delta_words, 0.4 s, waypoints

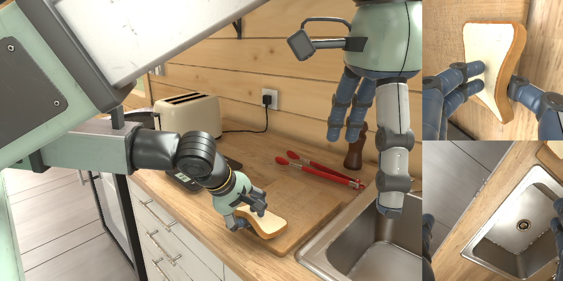R 153 137 252, 0 100 0, 18 0 98, 126, tips 0 -75 146, 12 74 147, -12 74 147. L 68 395 474, 42 83 35, -64 55 -53, 14, tips 0 15 145, 12 -16 146, -12 -17 146. Camera 451, -2 40 92, 100 6 0

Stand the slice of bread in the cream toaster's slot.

R right 0 L right 10 up 19 away 8 tipnear 3 tipleft 4 close 6t500498500i500504500m500504500
